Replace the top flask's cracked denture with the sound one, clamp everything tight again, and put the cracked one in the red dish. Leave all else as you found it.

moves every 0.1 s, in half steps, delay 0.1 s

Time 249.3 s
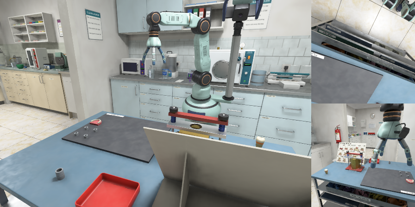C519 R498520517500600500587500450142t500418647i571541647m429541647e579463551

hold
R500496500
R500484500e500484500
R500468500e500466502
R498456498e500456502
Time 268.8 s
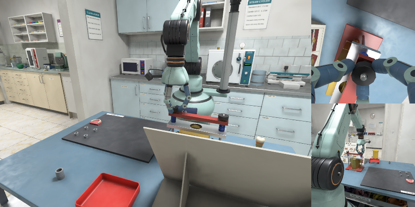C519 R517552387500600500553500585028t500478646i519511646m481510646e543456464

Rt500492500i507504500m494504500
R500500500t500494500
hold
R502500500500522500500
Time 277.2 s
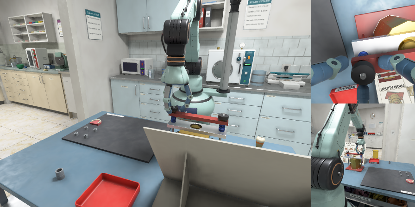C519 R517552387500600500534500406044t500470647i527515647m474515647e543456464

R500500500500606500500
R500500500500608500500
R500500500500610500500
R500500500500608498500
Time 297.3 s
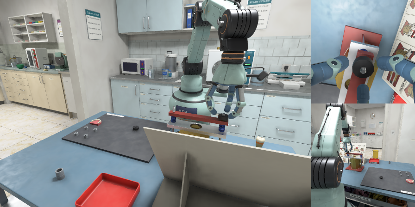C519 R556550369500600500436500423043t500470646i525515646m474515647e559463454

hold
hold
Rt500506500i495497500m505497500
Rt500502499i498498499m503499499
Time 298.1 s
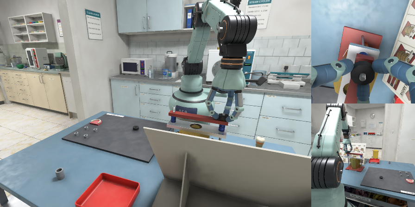C519 R556552369500600500436500423029t500477646i520511646m480512646e559464453

Rt500504498i493496497m507496497
Rt500514494i482489491m518489491
Rt500519490i474485485m526485485
Ri476486486m524486486
Ri477487486m523487486
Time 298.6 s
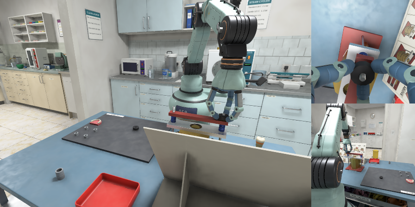C519 R556552369500600500436500423024t500480645i518510645m483510645e559464453

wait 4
R500498502
hold
hold
R500498502500456500500
R500498502500412500500
R500498502500398500500
R500498502500396500500
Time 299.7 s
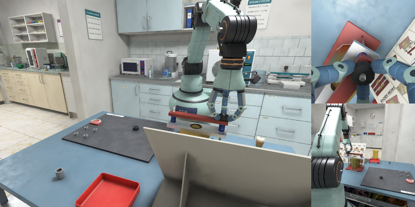C519 R556552369500600500473500404024t500480645i517510645m482510645e559463453

R498498502500396500500
R498498500500396502500
R498498500500394502500
R498498500500394500500
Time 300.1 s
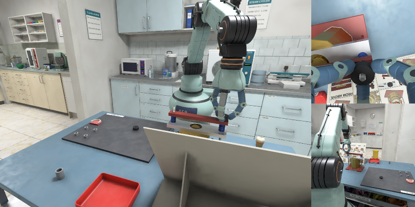C519 R556552370500600500549500413024t500480645i517510645m483510645e559463453

R498498500500394500500
R498498500500396502500t500517492m522486486
R500498500500396502500
R500498500500398500500
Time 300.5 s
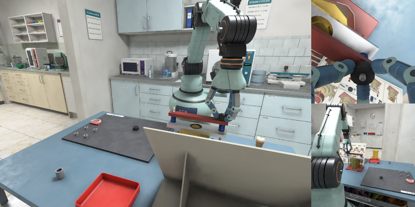C519 R556552370500600500599500485024t500480645i517510645m482510645e559463453

R498498498500396500500
R498498498498396502500
R500498498498396502500
R500498498500398500500
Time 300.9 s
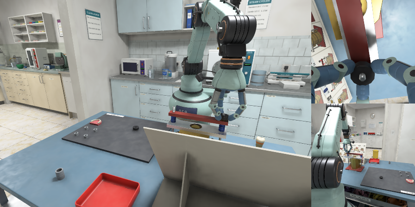C519 R556552370500600500580500560024t500480645i517510645m482510645e558463453

R500498498500396500500
R500498498500402500500t500513494i483490490m518490490
R500498498498438500500t500504498i494496497m506496497
R502498498498480500500t500499500i501500500m499500500
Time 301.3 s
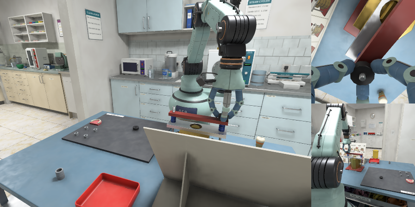C519 R556552370500600500530500595025t500480645i517510645m482510645e558464453

Rt500497500i502501500m497501500
R502500500500500500500t500495500i504502500m496502500
R500500500t500492500i506503500m494504500
Rt500494501i507504501
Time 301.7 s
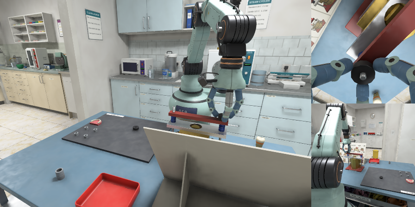C519 R556552370500600500526500597033t500475645i521512646m479512646e558463453

Ri504503501m497503501
Ri502501501m498501501
R500502500
hold
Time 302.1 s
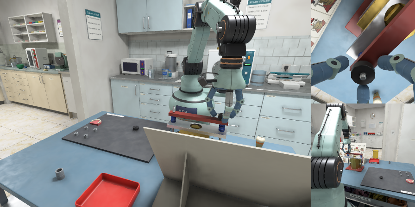C519 R556552370500600500526500597044t500470646i526515647m474515647e558463453

hold
hold
R500500500500546500500
R500500500500592500500
R500500500500606500500
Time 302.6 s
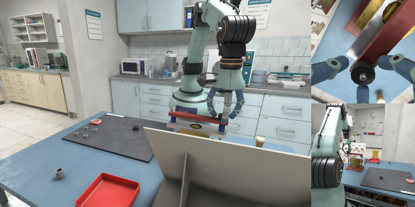C519 R556552370500600500540500592044t500470646i526515647m474515647e558463453

R500500500500608500500
R500500500500610498500
R500500500500608498500
R500500500500608500500
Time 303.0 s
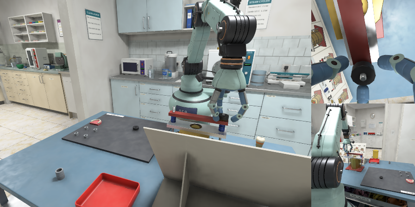C519 R556552370500600500594500534044t500470646i526515647m474515647e558463453

R500500500502608500500
R500500500500610498500
R500500498500610498500
R500500500500608498500
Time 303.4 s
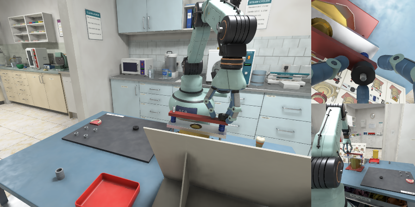C519 R556552370500600500583500444044t500470646i526515647m474515647e558463453

R500500500500608500500
R500500500500606500500
R500500500500606498500
R500500500500610498500
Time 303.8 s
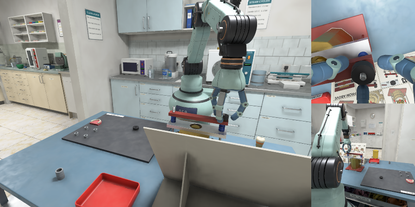C519 R556552369500600500526500403044t500470646i526515647m474515647e559463453

R500500500500610500500
R500500500500608500500
R500500500500608498500
R500500500500608498500
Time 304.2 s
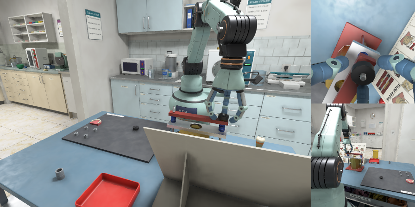C519 R556552370500600500446500416044t500470646i526515647m474515647e559464453

R500500500500608500500
R500500500500608500500
R500500500500610498500
R500500500500608498500
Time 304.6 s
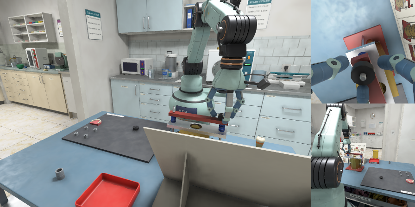C519 R556552370500600500400500494044t500470646i526515647m474515647e558464453

R500500500500606500500
R500500500500606500500
R500500500500608500500t500505500i494497500m506497500
R500500500500610500500t500502500i498499499m502499499
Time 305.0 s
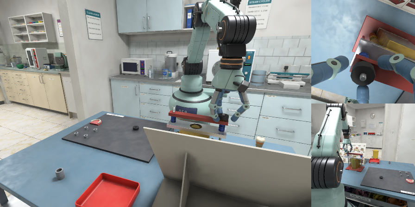C519 R556552369500600500421500561044t500470646i526515647m474515647e558464453

R500500500500600500500t500506498i492495497m508496497
R500500500500562500500t500504500i495497500m505498500
Ri497499501m503499501
Rt500502501i498499501m497502501
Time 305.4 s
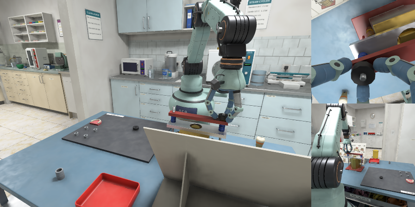C519 R556552370500600500477500597031t500476645i520511645m480512645e558463453

R500500500500492500500t500504500i497498500
R500500500500454500500t500502499i496498498m504497498
R500500500500414500500t500505498i492495497m510494497
R500500500500396500500i492494496m511493497
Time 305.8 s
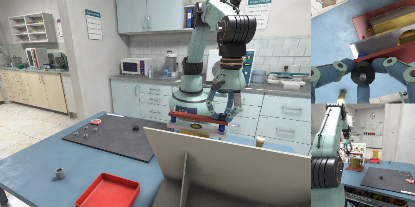C519 R556552370500600500464500593029t500478646i518511647m478513646e558463453

R502500500500392500500t500507497i491492495m510494496
R502500500500392500500t500508496i490492494m511494495
R502500498500392500500t500510496i488491493m512493494
R502500500500392500500t500511495i487490492m513492493
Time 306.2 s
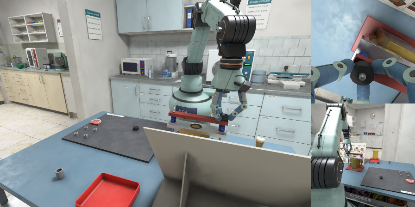C519 R556552370500600500407500538025t500479646i517511646m482511646e558464453

R502500500498394500500t500512495i486488491m515491492
R500500500498392500500
R500498500500392502500
R502500500500392502500
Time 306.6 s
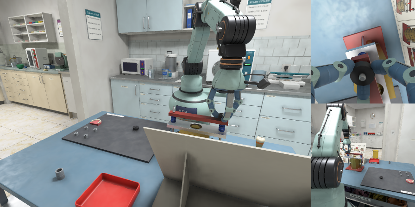C519 R556552369500600500409500458024t500479646i517510646m483510645e558464453

R502500500500392500500
R500500502500394500500
R500500502500392500500
R500500502500392502500
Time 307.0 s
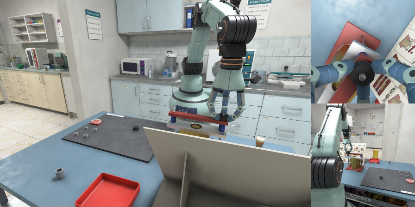C519 R556552369500600500470500405024t500479646i517510646m483511645e558464453

R500500502500392502500
R500500502500392500500i487488492
R498500500500392500500
R498500500500390500500
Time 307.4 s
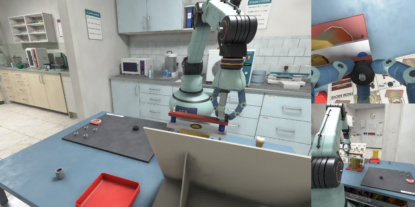C519 R556552369500600500549500413024t500479646i517510646m483511645e559464453

R498500500500392502500
R498500500500390502500
R498500500500392500500i486487492m513490493
R498500500500394500500
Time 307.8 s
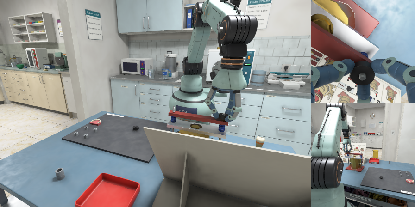C519 R556552370500600500598500479024t500479646i517510646m483511645e559464453

R498500500498392500500
R498500500498392500500
R498500498500392502500
R498500498500392502500
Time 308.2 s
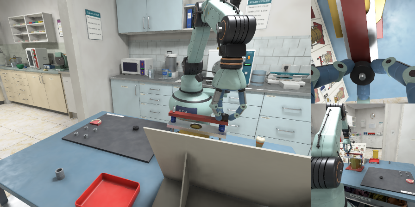C519 R556552370500600500582500557024t500479646i517510646m483510645e558463453

R498500498500398500500t500509496i490491494m511492494
R498500498498436500500t500503499i496497498m504497498
R500500498498478500500t500499500i501500500m499501500
Rt500497500i503501500m497502500
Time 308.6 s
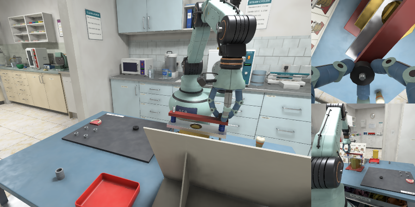C519 R556552370500600500528500596025t500479646i517510646m482511646e558463453

R500502498500500500500t500495500i504502500m496502500
Rt500492500i508504500m493503500
Rt500495500i508504500
Rt500497501i505502501m496502501
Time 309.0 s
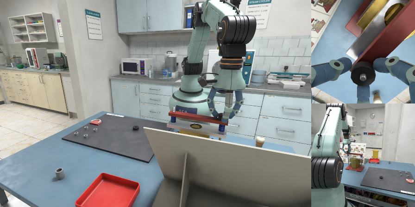C519 R556552369500600500526500596038t500472646i523514646m477513646e558463453

R500500500500518500500
R500500500500560500500
R500500500500594500500i499500500
R500500500500608500500
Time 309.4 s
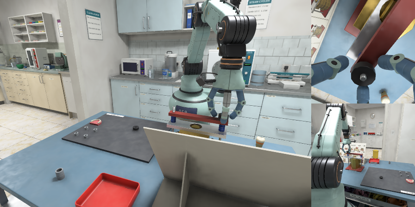C519 R556552369500600500554500584044t500470647i527515647m474515647e558463453

R500500500500606498500
R500500500500608498500
R500500500500610500500
R500500500502608500500
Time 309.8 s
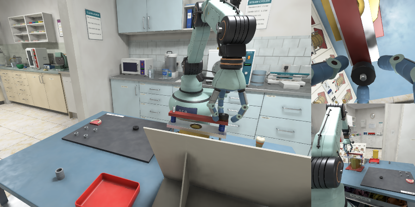C519 R556552370500600500596500528044t500470647i526515647m474515647e558463453

R500500500500608498500
R500500500500610498500
R500498500500608498500
R500500500500608500500
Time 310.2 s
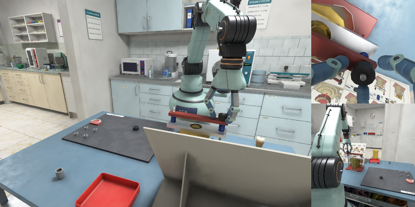C519 R556552370500600500585500447044t500470647i526515647m474515647e558463453

R500500500500606500500
R500500500500608498500
R500500500500610498500
R500500500500608500500
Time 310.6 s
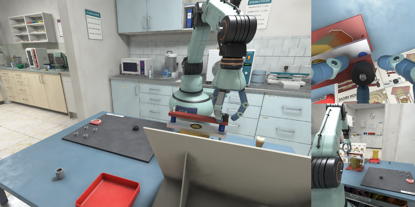C519 R556552370500600500519500402044t500470647i526515647m474515647e558463453

R500500500500608500500
R500500500500608498500
R500500500500610498500
R500500500500608498500
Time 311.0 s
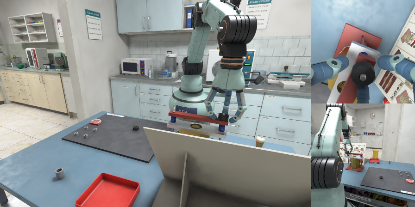C519 R556552370500600500440500420044t500470647i526515647m474515647e558463453

R500500500500608500500
R500500500500608500500
R500500500500606500500
R500500500500606498500
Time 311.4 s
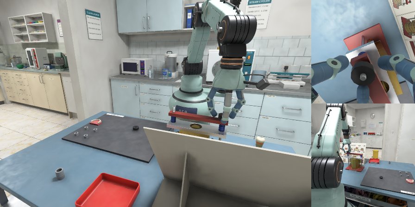C519 R556552370500600500400500491044t500470647i526515647m474515647e558464453

R500500500500610498500
R500500500500610500500
R500500500500606500500t500510500i491495500m508495500
R500500500500608500500t500503499i496497499m503498499
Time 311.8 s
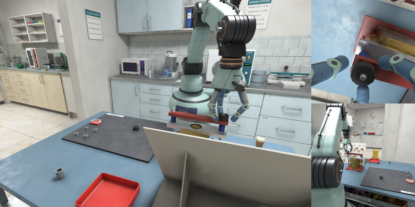C519 R556552370500600500425500567044t500470647i526515647m474515647e558463453

R500500500500590500500t500503500m502499500
R500500500500548500500t500505500i495497500m504498500
Rt500505500i496498500m504498500
R500500500500502500500t500505500m504498500
